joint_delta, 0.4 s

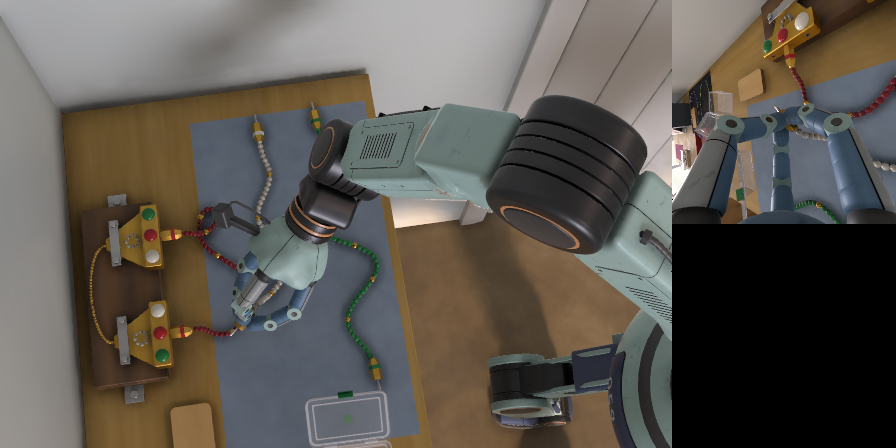R joints 34 35 108 80 52 39, 502 -150 65, 55 49 -68, -51 -45 -74, 2, tips 0 -5 141, 10 2 143, -10 2 143. Torso joints 227. Base. Camera 429 124 1299, -4 -29 -96, -99 10 1

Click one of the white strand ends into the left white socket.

R433463571812323475510t500508495i472492479m528492479 B500500500
